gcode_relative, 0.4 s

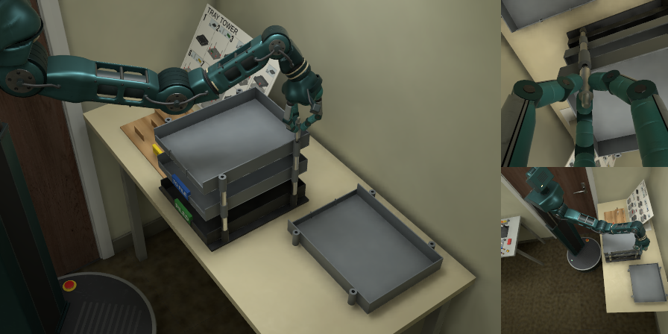R 689 150 301, -2 0 -100, -99 14 2, 9, tips 0 -11 152, 12 7 152, -12 7 152. Base. Camera 695 -1142 1363, -7 73 -68, 100 10 0

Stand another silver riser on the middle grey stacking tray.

G91 G1 X0.1 Y0.1 Z-4.5 A0.0 B0.0 C0.0 S0.0
M100 (index) 0.0 0.5 0.9
